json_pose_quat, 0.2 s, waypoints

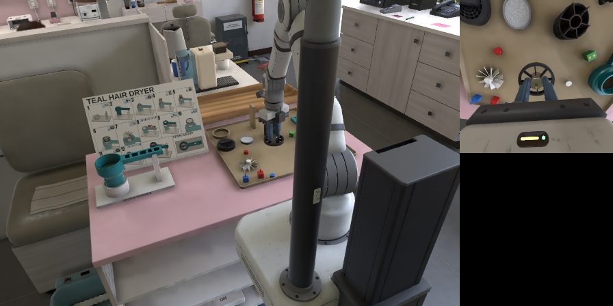R 539 -121 77, -1 0 -100, 24 -97 0, 26. Base. Camera -456 427 771, 78 -28 -56, -38 -92 -6
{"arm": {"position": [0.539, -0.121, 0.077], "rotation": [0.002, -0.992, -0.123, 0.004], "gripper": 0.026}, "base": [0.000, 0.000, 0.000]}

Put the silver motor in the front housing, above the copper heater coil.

{"arm": {"position": [0.542, -0.073, 0.108], "rotation": [0.002, -0.992, -0.123, 0.005], "gripper": 0.016}}
